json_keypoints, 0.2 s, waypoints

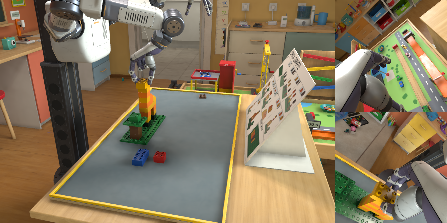R 463 -378 186, 1 -1 -100, -100 2 -1, 25, tips 15 25 124, 24 65 125, 7 65 124, -10 42 56, -22 41 51. L 536 302 339, 0 0 -100, -100 0 0, 96, tips 15 12 123, 21 -106 124, 4 -106 125, -13 -107 122, -28 -104 102. Camera 808 -1339 517, -24 88 -40, 97 25 -1
{"right": {"points": [462.4, -377.5, 306.5, 485.7, -378.5, 186.6, 440.5, -377.8, 186.3], "thumb": [15.3, 25.1, 124.3], "index": [24.3, 65.3, 124.8], "middle": [6.7, 65.4, 124.5], "ring": [-10.0, 42.5, 56.0], "little": [-21.8, 41.4, 50.7]}, "left": {"points": [535.6, 302.2, 458.5, 477.8, 302.1, 338.4, 593.8, 302.1, 338.6], "thumb": [15.1, 12.0, 123.1], "index": [21.1, -105.7, 124.2], "middle": [4.0, -106.2, 125.3], "ring": [-12.5, -106.9, 121.6], "little": [-28.1, -104.4, 102.2]}}

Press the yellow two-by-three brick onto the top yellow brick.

{"right": {"points": [463.9, -378.0, 294.2, 478.8, -378.6, 174.2, 448.4, -378.1, 174.3], "thumb": [18.8, 59.5, 111.5], "index": [21.7, 49.3, 119.5], "middle": [5.6, 49.4, 118.3], "ring": [-10.3, 41.9, 56.2], "little": [-21.0, 40.6, 51.1]}, "left": {"points": [538.1, 301.5, 457.5, 480.0, 301.5, 337.5, 596.0, 301.5, 337.4]}}
